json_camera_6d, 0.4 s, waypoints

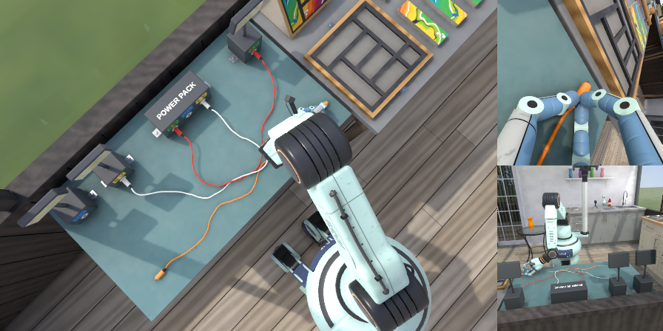R 220 -171 1116, 58 -52 62, 81 34 -47, 3, tips 0 -10 145, 7 4 145, -8 7 146. Base. Camera 1914, 0 -14 -99
{"arm": {"position": [0.220, -0.171, 1.116], "rotation": [-0.032, -0.779, -0.627, 0.813, 0.344, -0.469], "gripper": 0.003, "thumb": [0.000, -0.010, 0.145], "index": [0.007, 0.004, 0.145], "middle": [-0.008, 0.007, 0.146]}, "base": [0.000, 0.000, 0.000]}

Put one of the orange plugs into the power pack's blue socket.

{"arm": {"position": [0.198, -0.170, 1.089], "rotation": [-0.074, -0.803, -0.591, 0.861, 0.247, -0.444], "gripper": 0.000, "thumb": [0.000, -0.008, 0.144], "index": [0.005, 0.002, 0.144], "middle": [-0.004, 0.002, 0.144]}, "base": [0.000, 0.000, 0.000]}
